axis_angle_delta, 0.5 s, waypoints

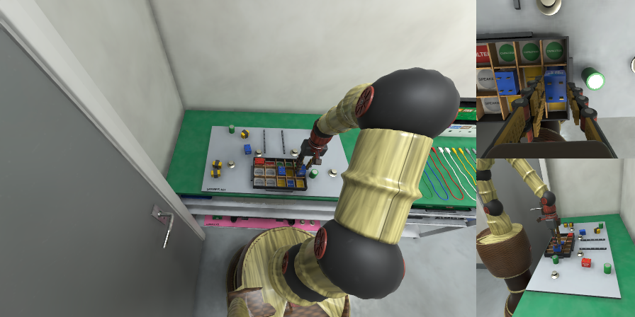R 449 -209 953, 0 0 -100, -21 -98 0, 33. Base. Camera 44 178 1736, 54 -9 -84, -16 -99 0

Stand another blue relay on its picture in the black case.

position: 0.0 0.0 -3.5; rotation: 0.49 0.85 0.18 0.2; gripper: 4.9
base: 0.0 0.0 0.0
